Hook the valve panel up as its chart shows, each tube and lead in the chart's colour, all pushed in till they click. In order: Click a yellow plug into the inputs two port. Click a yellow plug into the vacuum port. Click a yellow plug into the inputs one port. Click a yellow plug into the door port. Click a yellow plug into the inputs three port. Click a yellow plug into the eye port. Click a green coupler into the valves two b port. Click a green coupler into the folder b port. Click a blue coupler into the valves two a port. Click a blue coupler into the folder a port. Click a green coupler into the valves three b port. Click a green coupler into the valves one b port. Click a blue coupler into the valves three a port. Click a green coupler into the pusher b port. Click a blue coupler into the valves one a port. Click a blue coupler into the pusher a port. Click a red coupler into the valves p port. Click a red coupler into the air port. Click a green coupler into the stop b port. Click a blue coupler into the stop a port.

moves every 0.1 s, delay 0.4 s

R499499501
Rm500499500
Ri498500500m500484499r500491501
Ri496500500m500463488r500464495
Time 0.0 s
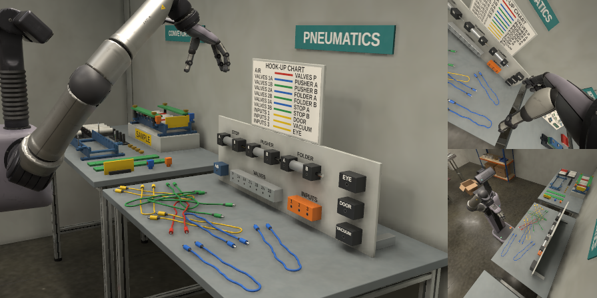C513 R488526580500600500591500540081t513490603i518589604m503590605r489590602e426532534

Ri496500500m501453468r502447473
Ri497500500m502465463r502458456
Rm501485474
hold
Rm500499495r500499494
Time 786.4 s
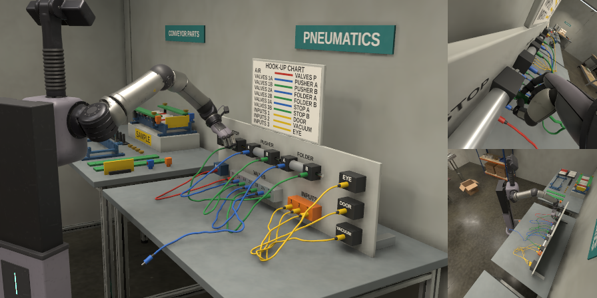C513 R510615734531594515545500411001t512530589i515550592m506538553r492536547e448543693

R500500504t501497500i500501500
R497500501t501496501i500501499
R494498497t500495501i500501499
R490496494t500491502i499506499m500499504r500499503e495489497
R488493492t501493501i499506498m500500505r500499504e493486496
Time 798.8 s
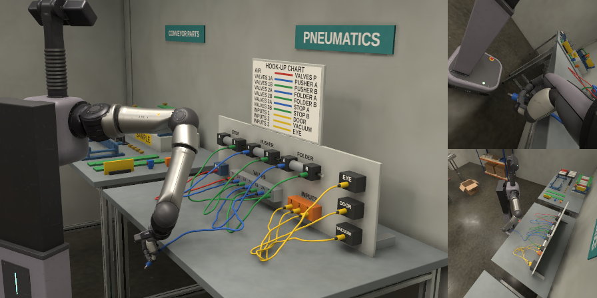C513 R447670600501600500450500587004t514528590i515552591m505536560r492533554e471570628

hold
hold
R499500501501500498500
R499500501502500495500
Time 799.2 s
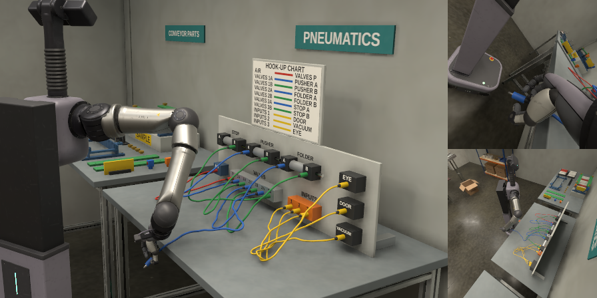C513 R447670600501600500450500587018t513518590i514561592m505537562r491534555e471570628

R499500502505501491500
R498500502507501488500
R498501502508501486500
R498501501508500486500
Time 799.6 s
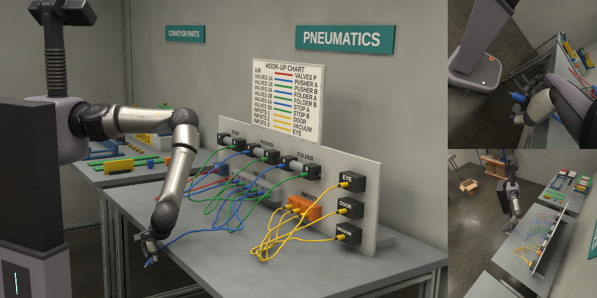C513 R447670600504600502450501587018t513518590i514560591m505537562r491534555e471570627

R499501501506500488500
R499500501505500491500
hold
hold
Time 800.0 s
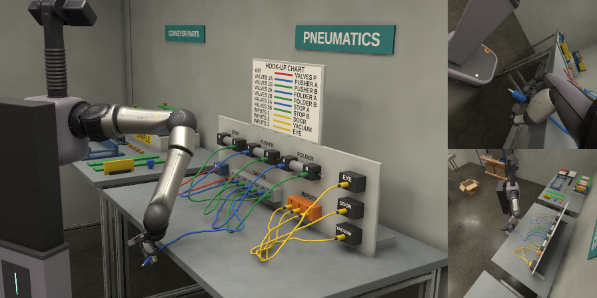C513 R447670601518598510451500587018t513518590i514560591m505537562r491534555e469571623

hold
hold
Rt501505500i501495500
hold
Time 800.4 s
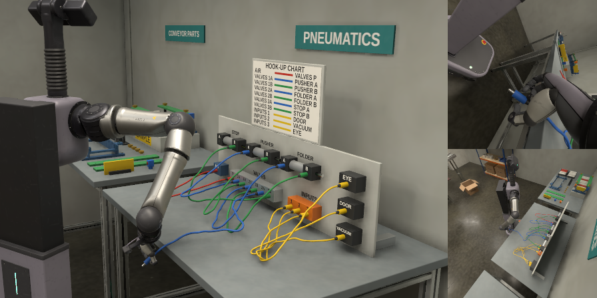C513 R447670601525596514451500587018t513518590i514560591m505537562r491534555e468572621

hold
Ri500495500
Rt500501500
Rt500502500i500495500
Rt500503500i500495500
Rt500503500i500495500
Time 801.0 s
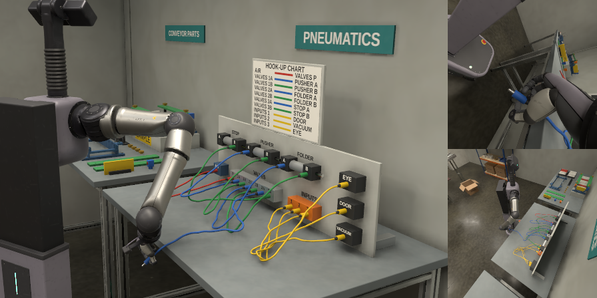C513 R447670601525596514451500587011t514523590i515556591m505537562r491534555e468572621

Rt500503500i500495500
Rt501503498i501496498
Rt502513493i503488492m500500498r500500498
Rt503521487i505481485m500500497
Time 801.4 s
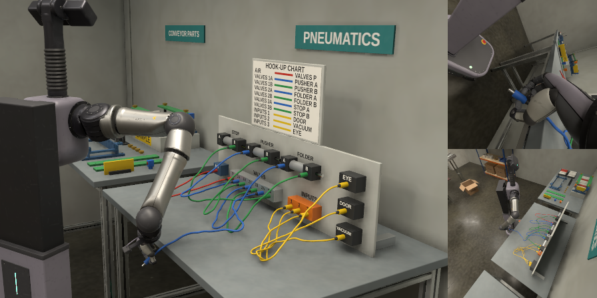C513 R447670601525596514451500587006t514525591i515550592m505537562r491534555e468572621

Rt503522486i505480484r500500497
Rt503523486i505479485m500500497
Rr500500498
Rt503522487m500500497r500500498
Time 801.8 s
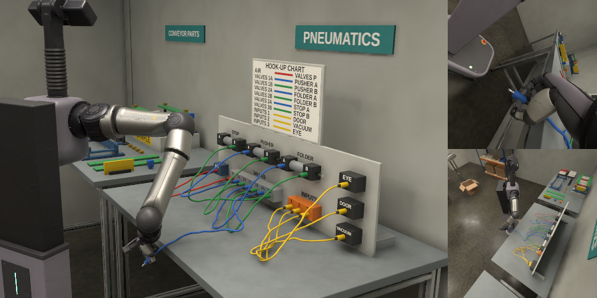C513 R447670601525596514451500587003t515527590i515547591m505537561r491534554e468572621

Ri505479484r500500498
hold
Ri505479483m500500498r500501498
hold
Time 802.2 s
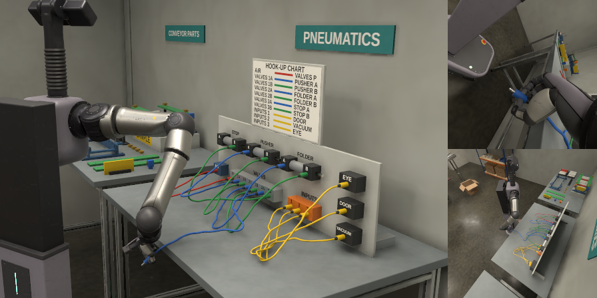C513 R447670601525596514451500587001t515528589i515547591m505537557r491534551e468572621

R500497501
R501494501498499501500m500501498r500501498
R503488501497497503500
R505481500494494506500
R506475500493492507500
R507472499492490508500
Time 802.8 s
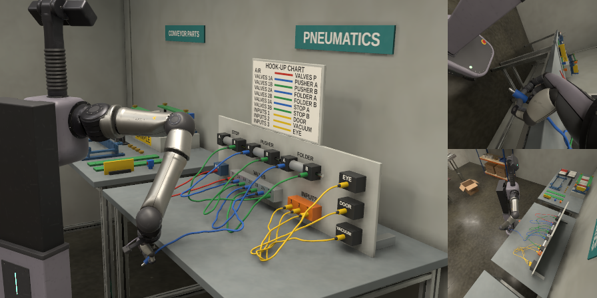C513 R447670601525596514451500587001t515528589i516547591m505537555r491535549e469572621

R508474498492488507500
R509478497492485506500
R509484496492482504500
R509488495492480503500
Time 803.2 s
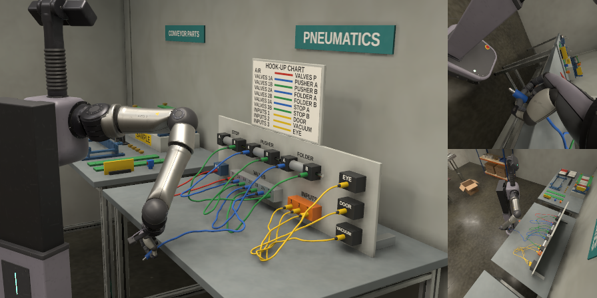C513 R449664600518598509445503584002t515528589i516547591m505538553r491536547e471568631

R509490495493479501500
R509491495493478501500
R509491495493478500500
R509492494492478500500
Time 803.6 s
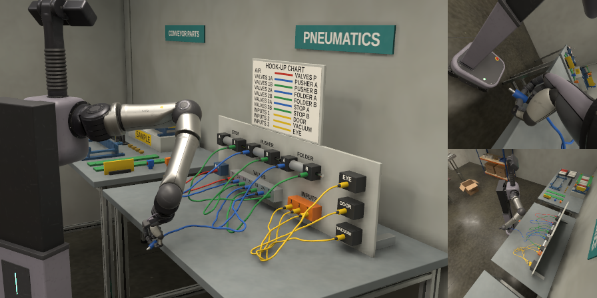C513 R452657599511599502431506572002t515528589i516547591m505538553r491536547e473565641

R508492494493478499500
R508492494493479498500
R508491494493479498500
R508491494493479498500
